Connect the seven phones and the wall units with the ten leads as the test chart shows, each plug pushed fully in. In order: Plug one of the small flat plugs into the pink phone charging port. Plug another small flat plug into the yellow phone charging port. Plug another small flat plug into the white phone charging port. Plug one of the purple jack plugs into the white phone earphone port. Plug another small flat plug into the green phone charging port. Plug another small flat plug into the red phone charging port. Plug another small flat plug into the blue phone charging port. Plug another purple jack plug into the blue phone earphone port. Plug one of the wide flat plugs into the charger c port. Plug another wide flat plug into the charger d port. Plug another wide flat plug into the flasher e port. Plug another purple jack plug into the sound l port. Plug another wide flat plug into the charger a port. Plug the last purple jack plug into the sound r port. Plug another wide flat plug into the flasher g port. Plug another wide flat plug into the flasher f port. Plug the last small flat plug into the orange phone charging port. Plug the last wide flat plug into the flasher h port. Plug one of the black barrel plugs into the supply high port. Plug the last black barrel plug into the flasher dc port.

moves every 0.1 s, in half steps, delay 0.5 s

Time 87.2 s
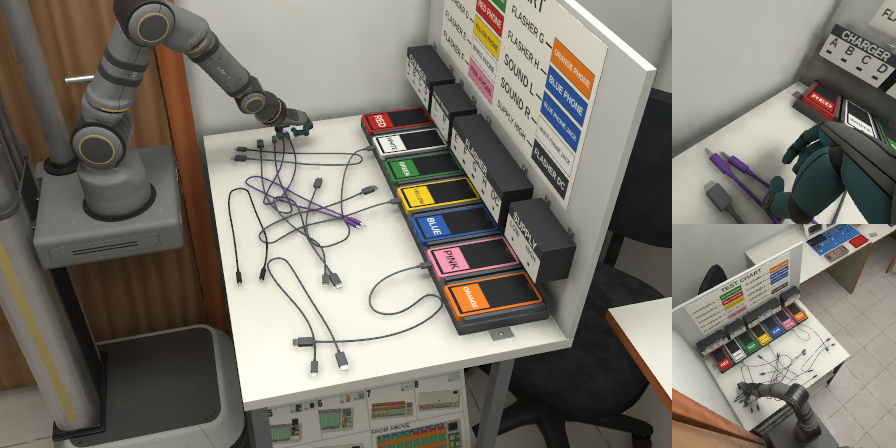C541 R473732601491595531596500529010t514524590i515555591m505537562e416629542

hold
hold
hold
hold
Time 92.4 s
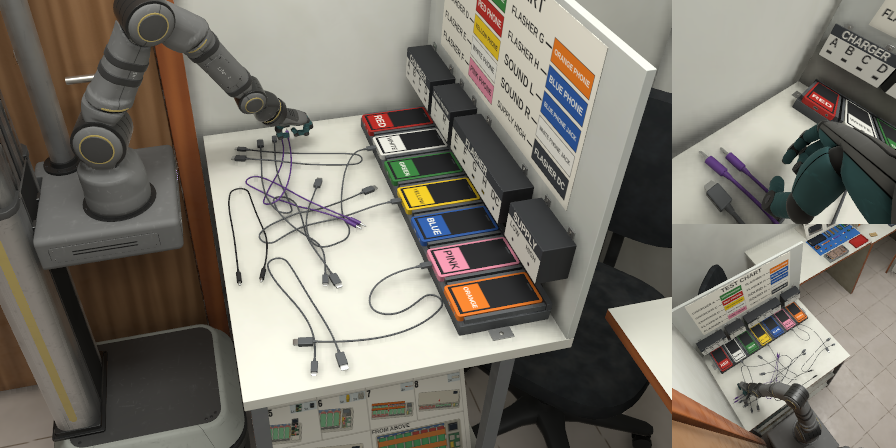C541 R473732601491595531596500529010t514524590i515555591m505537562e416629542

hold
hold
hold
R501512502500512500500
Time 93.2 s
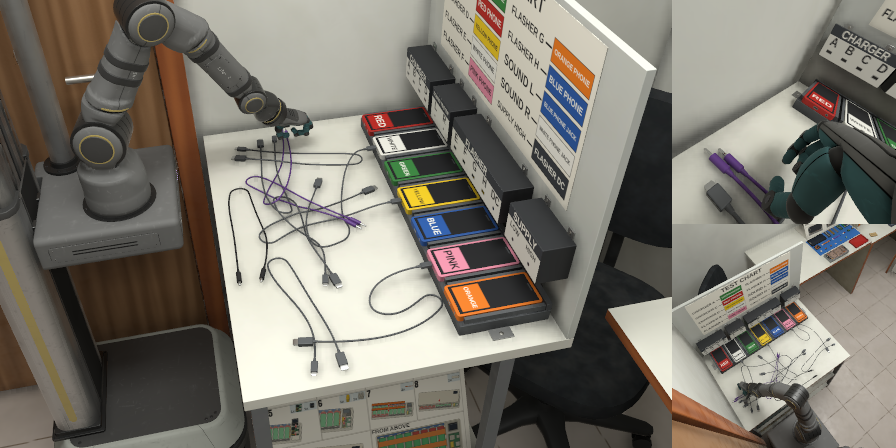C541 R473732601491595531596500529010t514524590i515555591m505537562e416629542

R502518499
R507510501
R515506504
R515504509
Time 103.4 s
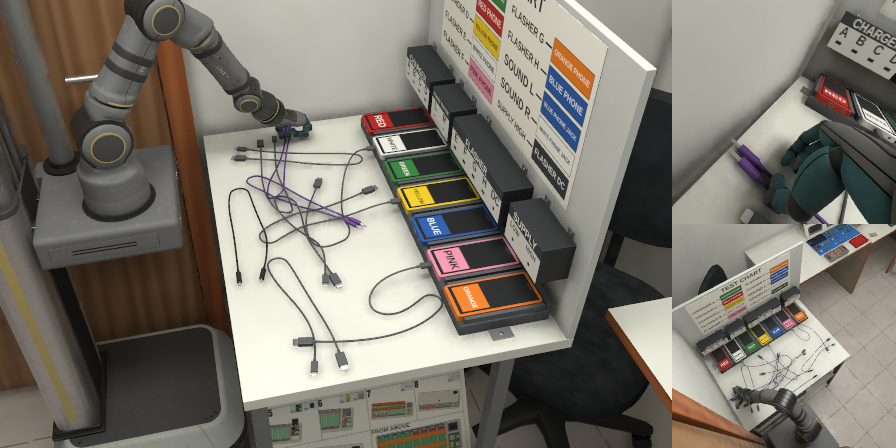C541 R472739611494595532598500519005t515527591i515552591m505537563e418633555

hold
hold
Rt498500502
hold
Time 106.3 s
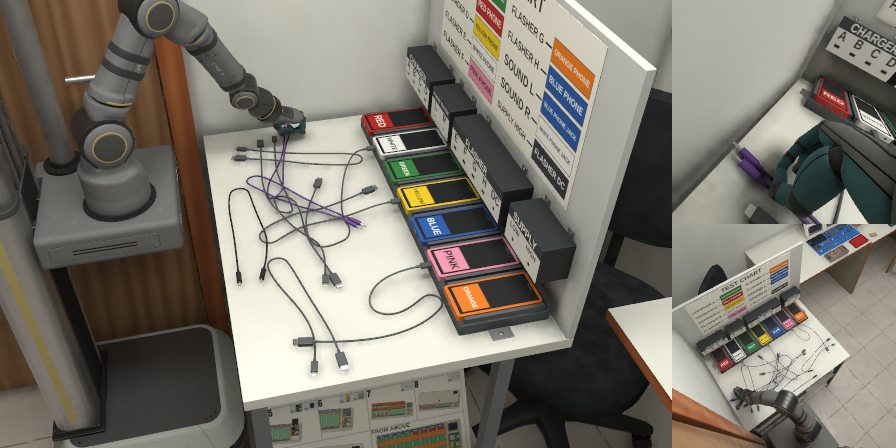C541 R471737611494595532598500519000t514533591i516542592m505537562e415631555

hold
hold
hold
hold
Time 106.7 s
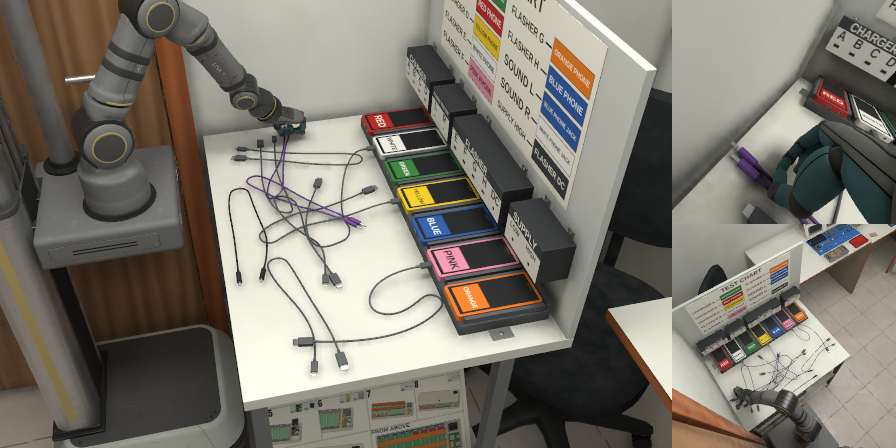C541 R471737611494595532598500519000t515533591i516542592m505537558e415631555

hold
hold
Rt500501499
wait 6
Rt501502499
hold
hold
Rt500502499
hold
hold
hold
hold
hold
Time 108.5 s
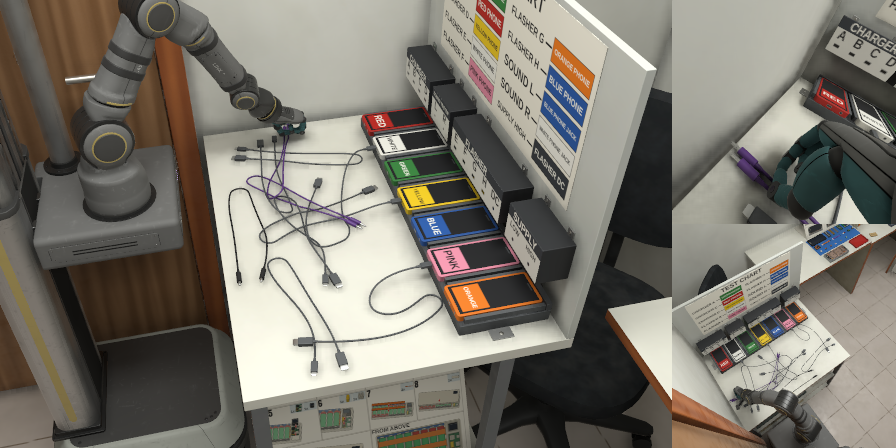C541 R471737611494595532598500519000t514532590i516542591m505537558e415631555

hold
hold
Rt501503499i501498499
hold
Ri500498499
Rt500502499
Ri500499499
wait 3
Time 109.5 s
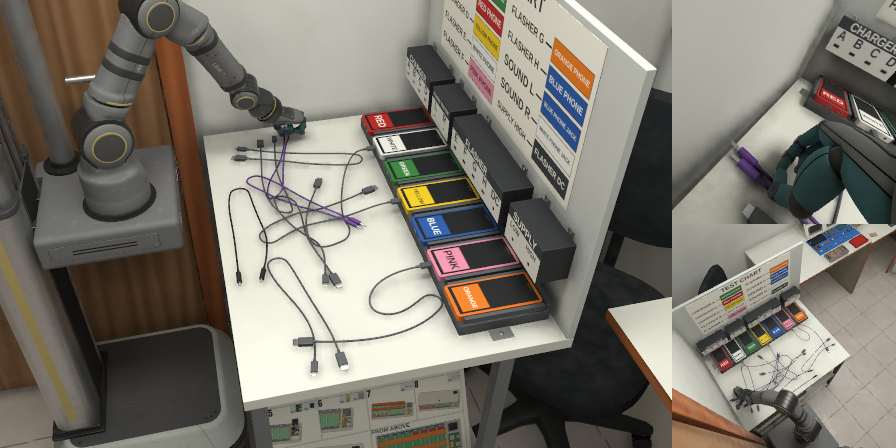C541 R471737611494595532598500519000t515533590i517542591m505537558e415631555

R499488498t500501499
R499478494500502500500t500498499i499503500m500500502
R503476471497504499500t500494500i499509501
R504484444493508499500t500493501i498511501
R505490421491510499500m500500502
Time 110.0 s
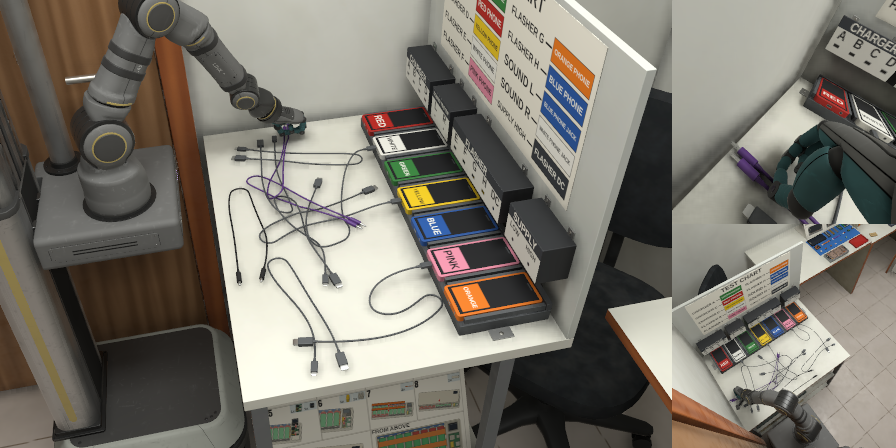C541 R471737611494595532598500519000t514533590i516542591m505537557e415631555

R505494415491512499500
R506494413491512499500m500500502
R507494414488512498500i500499500m500500502
R507494414488512498500
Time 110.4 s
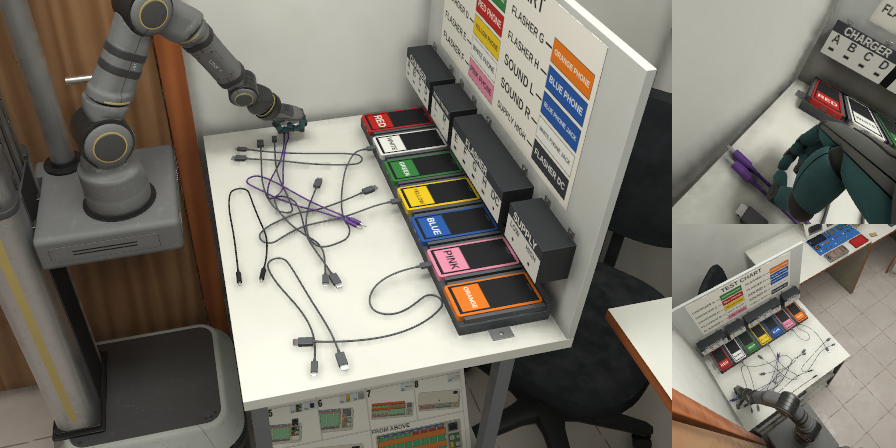C541 R471734608494595531598500518000t514529590i516548592m505537559e412629554

R506494419489510500500t500501500
R503498442494508501500
hold
R502500488
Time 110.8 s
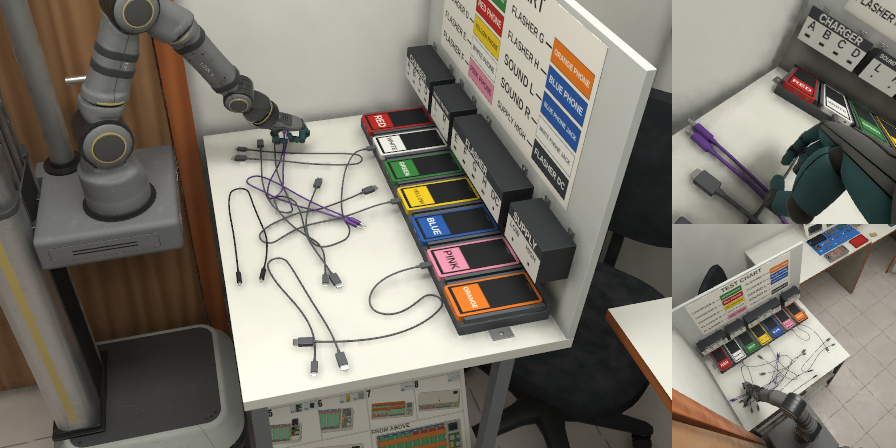C541 R472733592498597526600500510007t514525591i515554592m505536562e407626549

hold
hold
hold
hold
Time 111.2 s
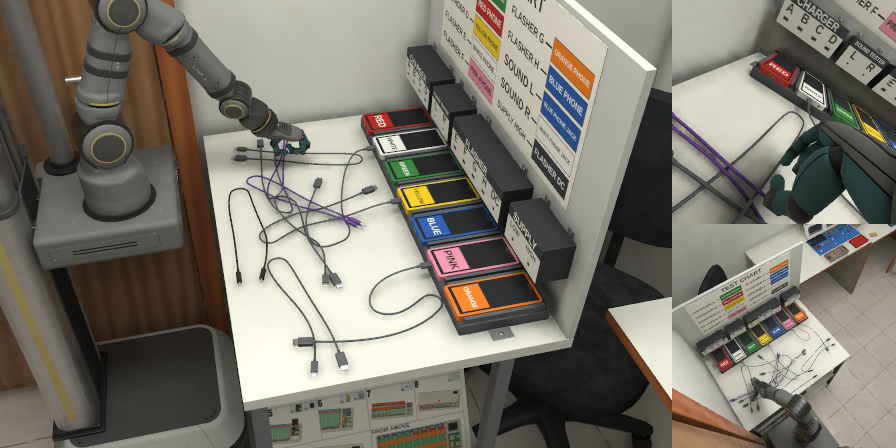C541 R472732581499598521600500505006t514526591i515553592m505536562e404625546

hold
R490512476
R480522459
R480530459
R489532479
R497528493
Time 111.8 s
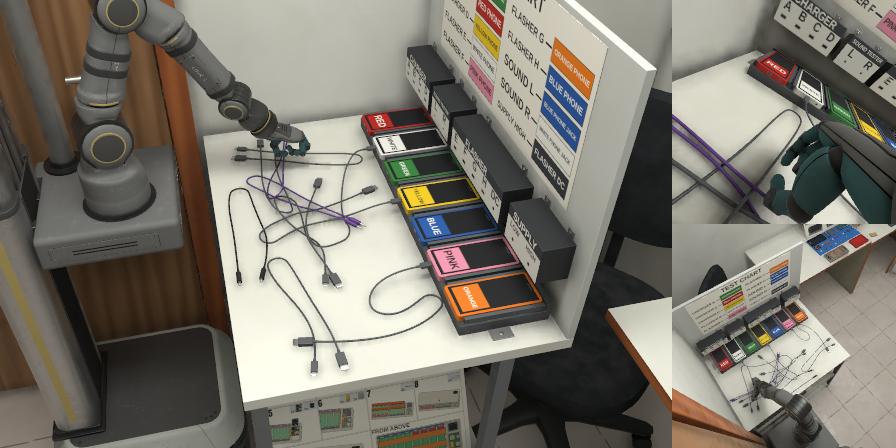C541 R472732581499598521600500504006t514526591i515553592m505536562e404625546

R499524498
hold
hold
hold
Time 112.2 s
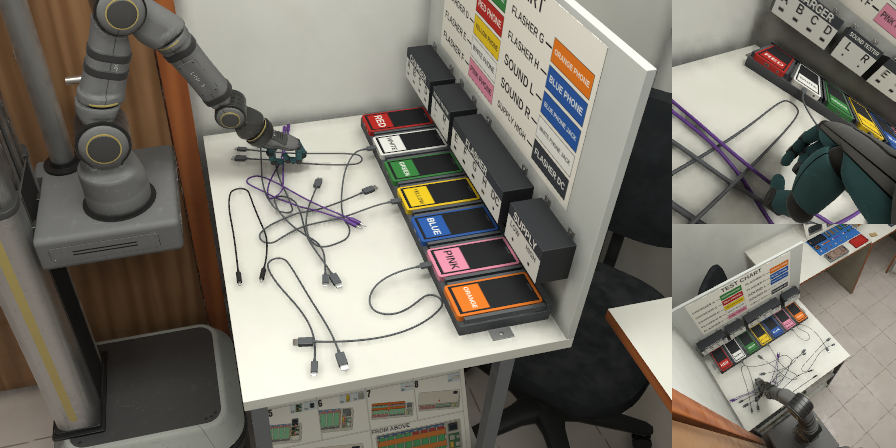C541 R470735576499598521600500504006t514526591i515553592m505536562e405625543

Rt500499500
Rt501503500i501495500
Rt500503500
Rt500504500i501494500
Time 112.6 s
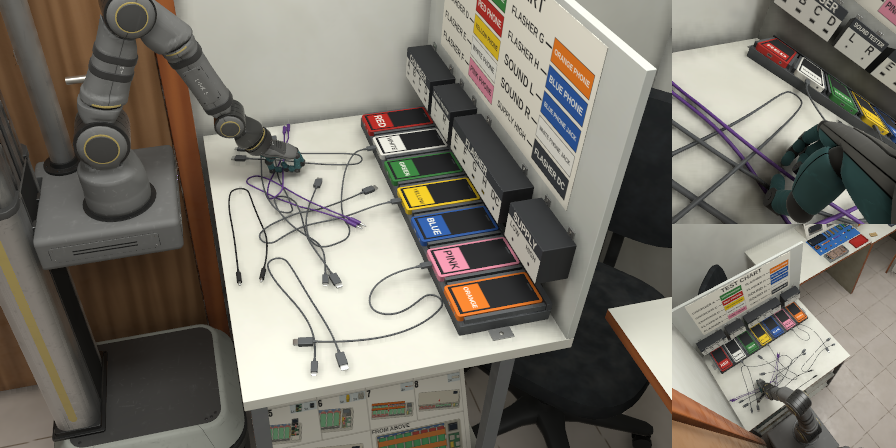C541 R469739575499598521600500505006t514526591i515553592m505536562e409626544

Rt500503500i501494500
Rt500503500i501495499
Rt500503500i501495499
Rt499504500i500495499
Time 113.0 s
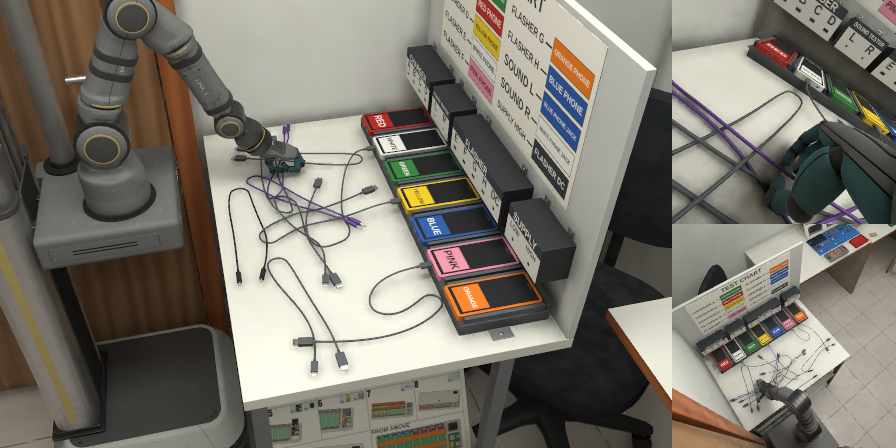C541 R469739575499598521600500504005t515527591i515552592m505536562e409626544

Rt500504500i500496499
R502498499t500505500
R502492499t500505499
R502484499t500506499
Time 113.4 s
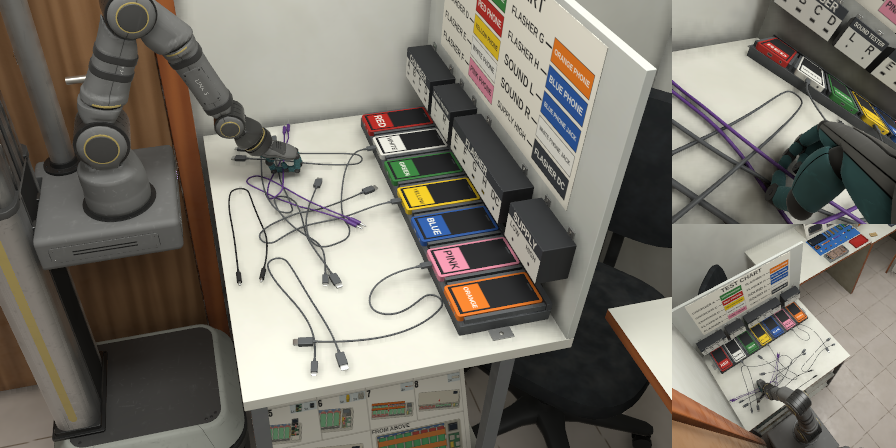C541 R469739575499598521600500504000t515531591i516543592m505536562e409626544

R500476500t500506499
R500476500t500506499
Rt501507498
Rt501505497i501496497
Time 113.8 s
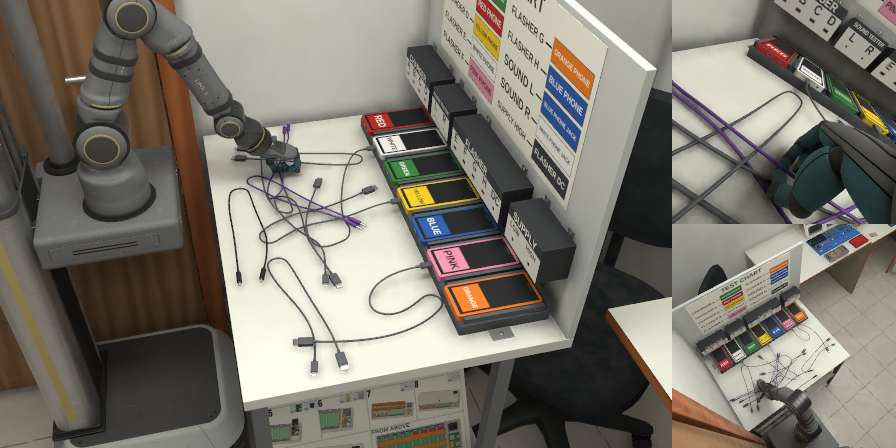C541 R469739575499598521600500504000t515533592i516541592m505537562e408626544

Rt502508495i502492495m500500498
Rt502511492i502489492m500500497
hold
Rm500500497
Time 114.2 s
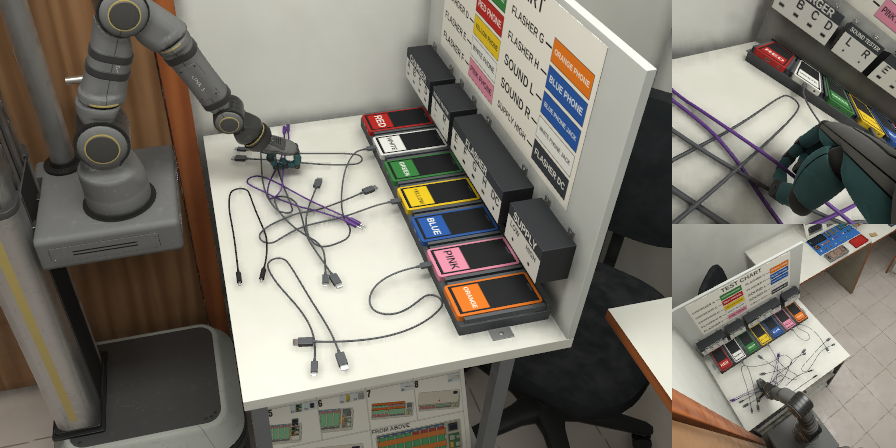C541 R469735575499598521600500504000t514535593i516543593m505537562e405624543

Ri502489492m500500497
hold
Rm500500497
hold
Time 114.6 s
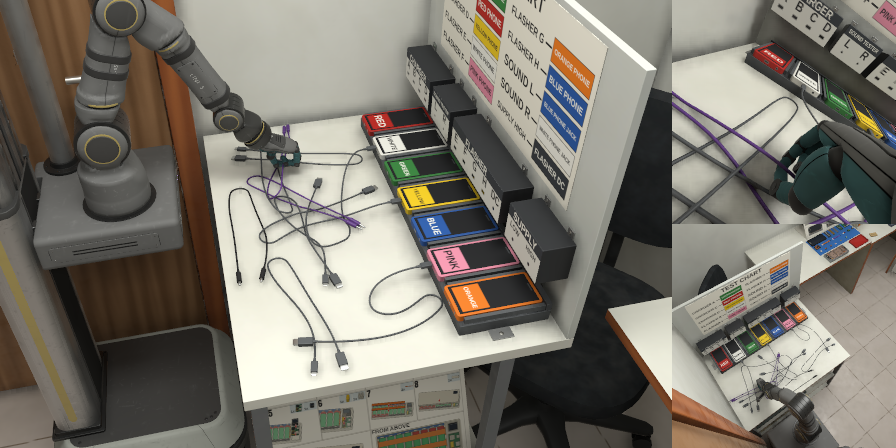C541 R469735575499598521600500504000t514535592i516543593m505537561e405624543

Rm500500498
Rm500500498
hold
Rm500501498
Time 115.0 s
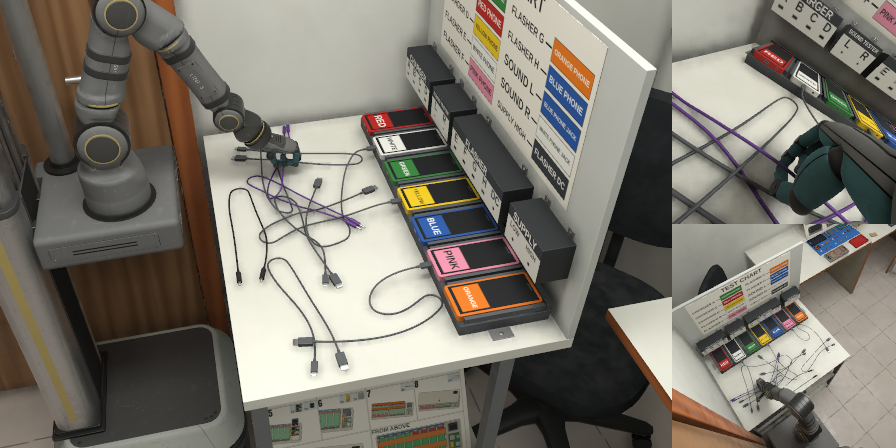C541 R469735575499598521600500504000t514535591i516543592m505537557e405624543

hold
hold
hold
hold
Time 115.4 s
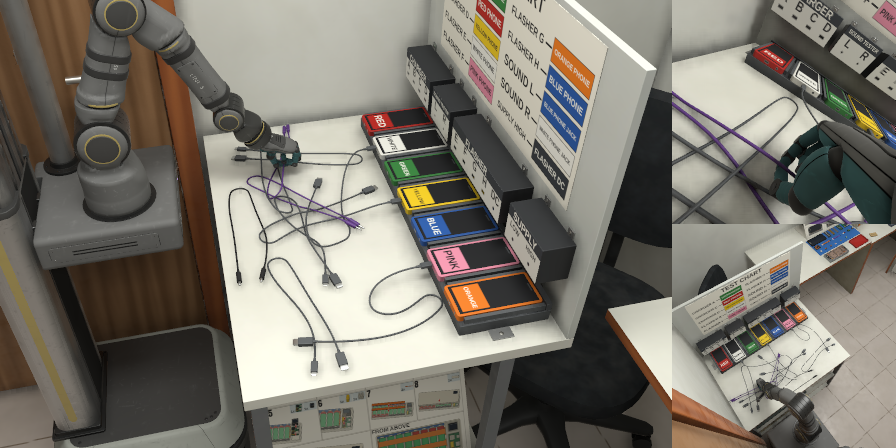C541 R469735575499598521600500504000t514535591i516543592m506537554e405624543

hold
hold
hold
hold
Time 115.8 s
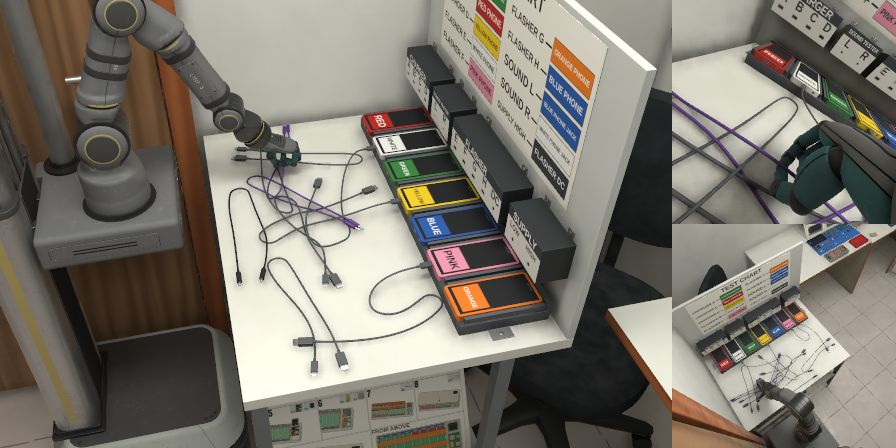C541 R469735575499598521600500504000t514535591i516543592m505538553e405624543

hold
hold
hold
hold
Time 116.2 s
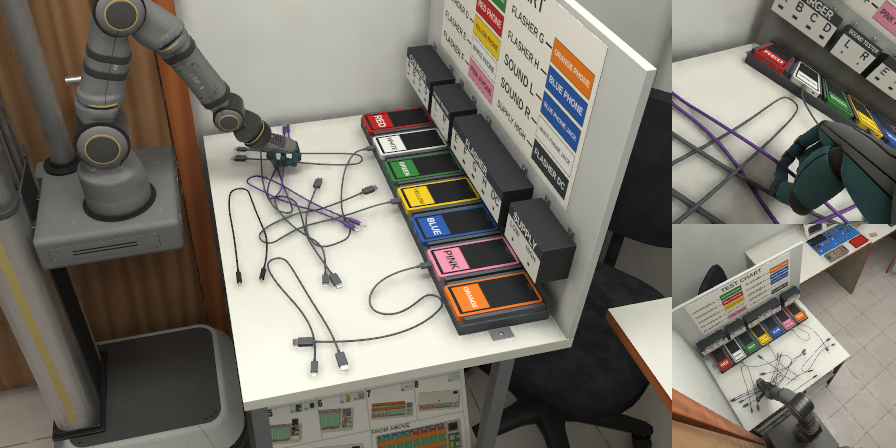C541 R469735575499598521600500504000t514535591i516543592m505538553e405624543

hold
hold
hold
R509490535502500499500
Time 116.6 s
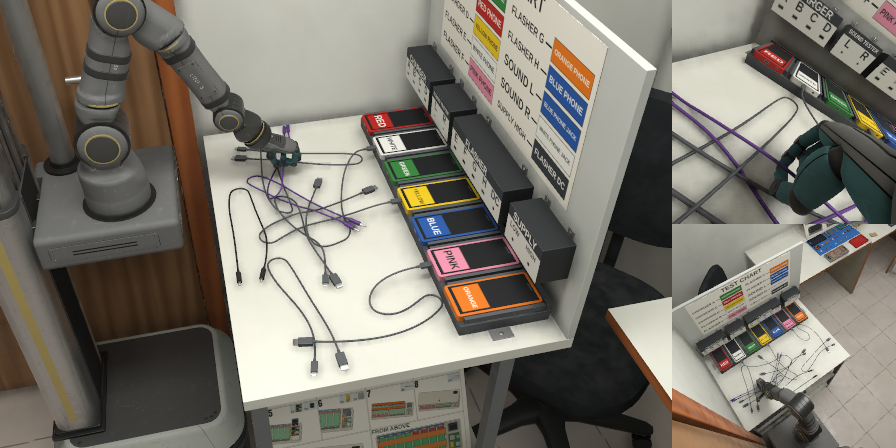C541 R469735575499598521600500504000t514535591i516543592m505538553e405624543

R516482574506500499500
R520476602506504499500
R518478608504508500500
R519480605502512499500
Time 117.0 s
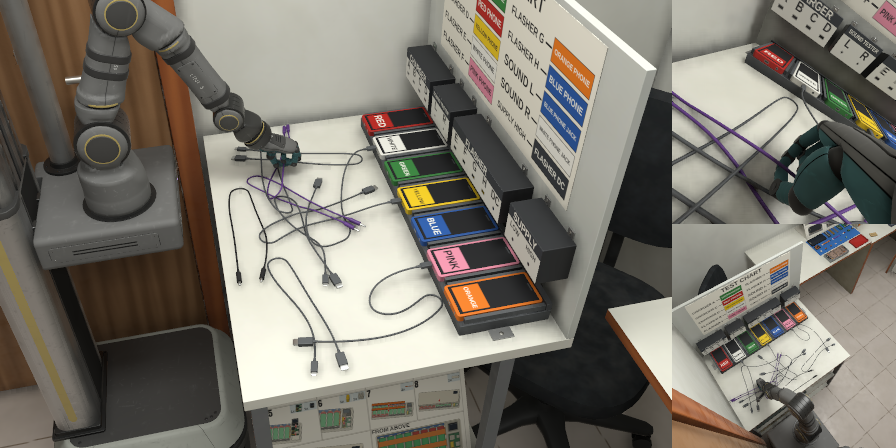C541 R469735575499598521600500504000t514535591i516543592m505538553e405624543

R523482599500514500500
R535486576500520500500
R545494550500528500500
R556502519500534500500
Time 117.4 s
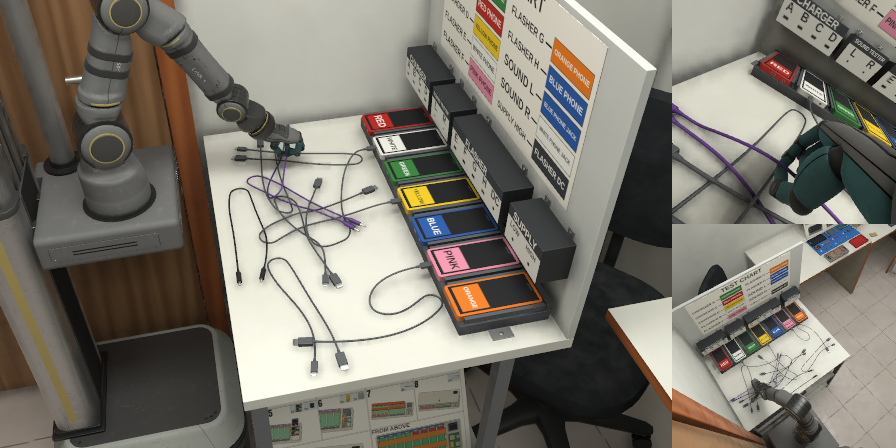C541 R472733585499597523600500504000t514535591i516543592m505538553e405625547

R559510501502538499500
R555522487502534499500
R546530480502530499500
R531536480500520500500
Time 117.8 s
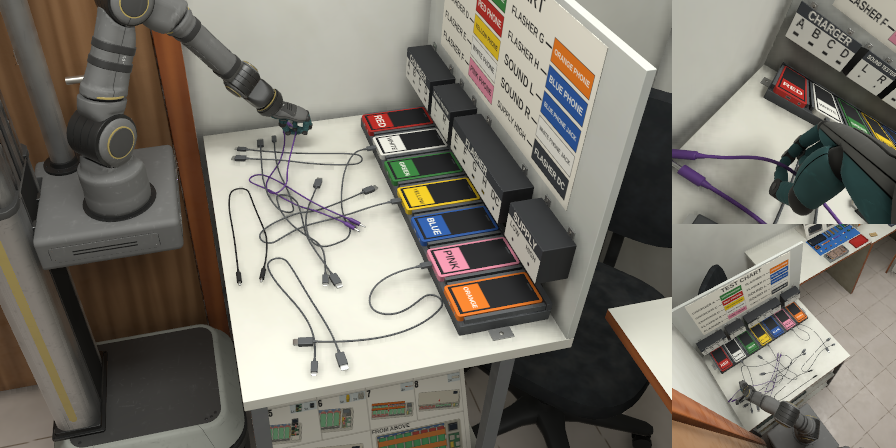C541 R477730603502597523600500493000t514535591i516543592m505538553e405629561

R517536484500512500500
R506530489500506500500
R501520493
R500510496
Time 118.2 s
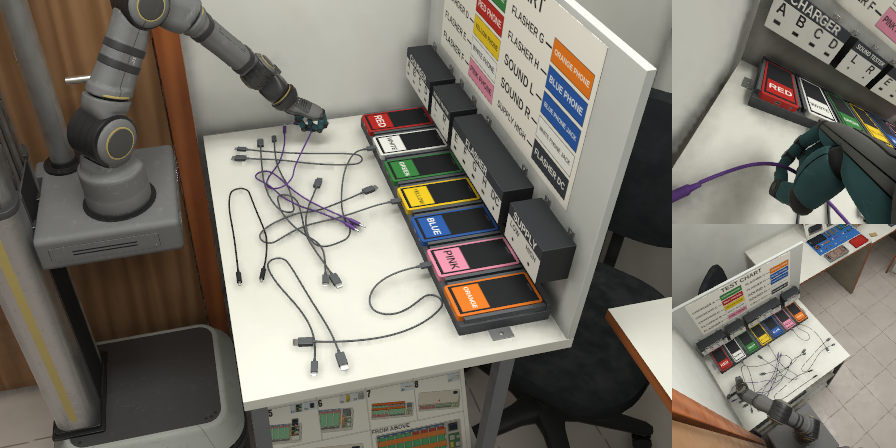C541 R486731604506597523597500475000t514535591i516543592m505538553e409633565

hold
R499502498
hold
hold
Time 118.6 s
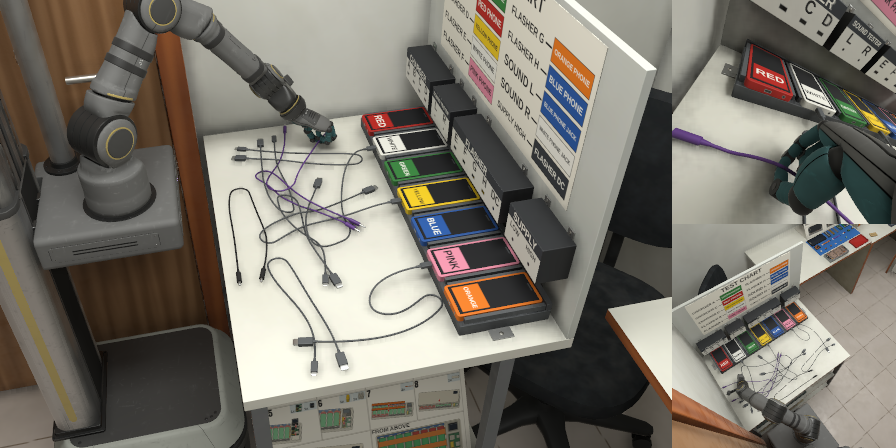C541 R490738601508597522594500466000t514535591i516543592m505538553e413637569

hold
Ri502490493
Rt501504496i501497496m500499503
Rt500494499i499507499m500500505
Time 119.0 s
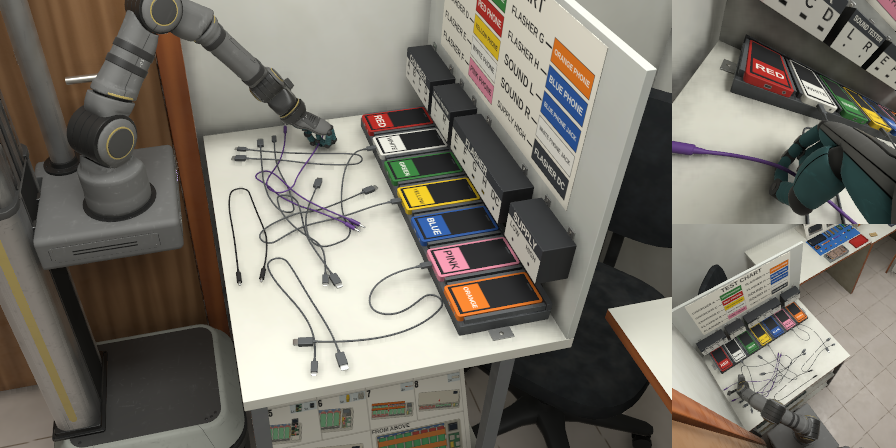C541 R490739600509597522594500465000t514535591i516543592m505538553e413637570

Rt500488501i498512500m500498507
Ri498511501m500499507
Rt500492501m500500505
Rt500495500
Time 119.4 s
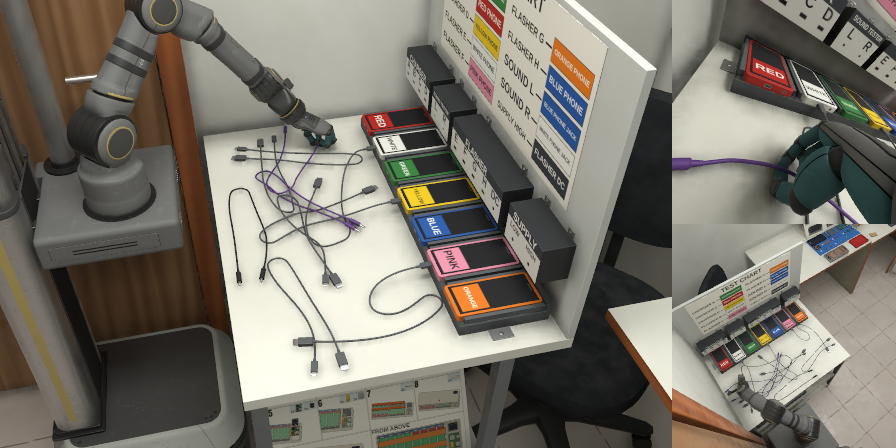C541 R490739600509597522594500465000t514535591i516543592m505538553e413637570

hold
Rt500497500
Rt500498500
R500496500
